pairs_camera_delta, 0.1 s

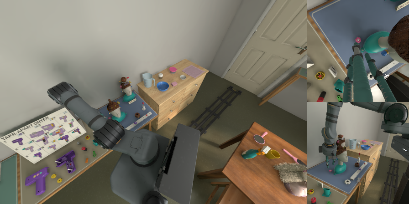R -478 146 968, 3 29 96, 56 -80 23, 45. Base. Camera 978, 0 -61 -79

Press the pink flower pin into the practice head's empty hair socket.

position x=-9 y=+7 z=+14 rotation rx=+0.0 ry=-5.0 rz=-3.1 | base forward=+0 left=+0 turn_left=+0.0
